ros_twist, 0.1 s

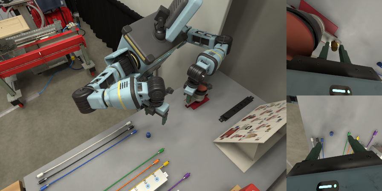R 419 -343 181, 0 0 -100, 99 14 0, 86. L 430 -57 82, -1 1 -100, 20 -98 -1, 32. Base. Camera 718 -681 884, -48 43 -77, 70 72 -4

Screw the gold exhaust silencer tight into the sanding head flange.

right_twist: {linear: {x: 0.000, y: 0.000, z: 0.000}, angular: {x: 0.00, y: 0.00, z: 0.00}}
right_gripper: {position: 0.086}
left_twist: {linear: {x: -0.001, y: -0.001, z: 0.000}, angular: {x: 0.07, y: -0.06, z: 1.94}}
left_gripper: {position: 0.032}
cmd_vel: {linear: {x: 0.000, y: 0.000}, angular: {z: 0.00}}
